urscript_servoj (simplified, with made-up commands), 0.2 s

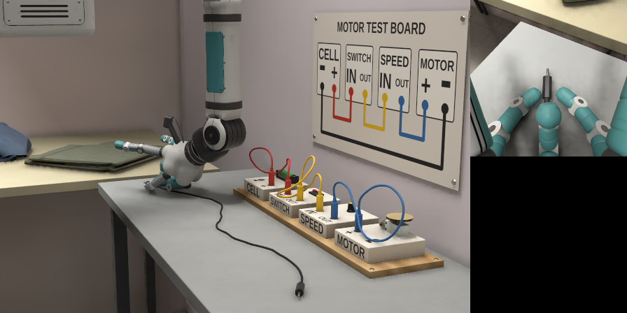R joints -11 81 98 -107 -57 144, 352 262 13, -40 74 -54, 73 -11 -68, 92, tips 0 -123 125, 111 -36 129, 12 12 146, 13 -18 91, -15 -7 146. Torso joints 872. Base. Camera -40 -1259 383, 35 92 -20, 93 -36 -1
servoj([-0.1913, 1.4185, 1.7136, -1.8752, -1.0004, 2.5190])
rq_move(107)
set_thumb([0.000, -0.123, 0.125])
set_index([0.111, -0.036, 0.129])
set_middle([0.012, 0.012, 0.146])
set_ring([0.013, -0.018, 0.091])
set_little([-0.015, -0.007, 0.146])
set_torso([0.872])
set_base([0.000, 0.000, 0.0000])

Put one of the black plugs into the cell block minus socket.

servoj([-0.1924, 1.4244, 1.7086, -1.8741, -0.9985, 2.5195])
rq_move(103)
set_thumb([0.000, -0.124, 0.123])
set_index([0.112, -0.036, 0.129])
set_middle([0.008, 0.020, 0.146])
set_ring([0.012, -0.017, 0.092])
set_little([-0.021, -0.003, 0.148])
set_base([0.000, 0.000, 0.0001])
